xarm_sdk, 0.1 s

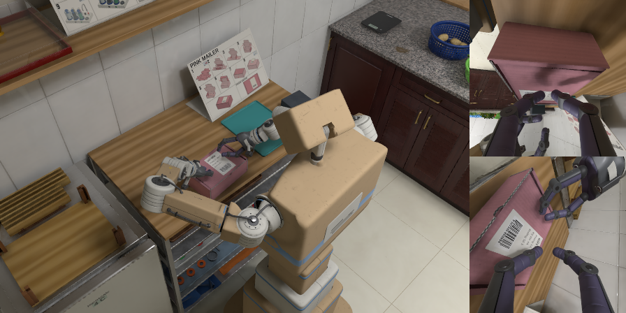R 461 -18 145, 59 61 -53, 40 35 85, 16, tips 0 -16 146, 0 16 146. L 462 72 104, 15 -67 -73, 97 22 0, 9, tips 0 13 146, 0 -12 146. Base. Camera -438 812 1484, 47 -47 -75, -71 -71 0
right.set_servo_cartesian([460.9, -17.9, 145.4, 122.1, -2.2, 134.9])
right.set_gripper_position(105)
right.move_thumb(0.0, -16.3, 146.2)
right.move_index(0.0, 15.8, 146.4)
left.set_servo_cartesian([462.1, 72.0, 103.7, 179.9, 43.1, 102.8])
left.set_gripper_position(59)
left.move_thumb(0.0, 13.4, 146.4)
left.move_index(0.0, -11.9, 146.3)
base.move(0.0, 0.0, 0.0)

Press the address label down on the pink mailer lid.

right.set_servo_cartesian([472.5, -21.5, 141.3, 127.5, -0.4, 139.8])
right.set_gripper_position(103)
right.move_index(0.0, 15.9, 146.4)
left.set_servo_cartesian([459.7, 75.3, 102.7, 180.2, 42.8, 102.7])
left.set_gripper_position(57)
left.move_thumb(0.0, 12.8, 146.2)
left.move_index(0.0, -12.8, 147.1)
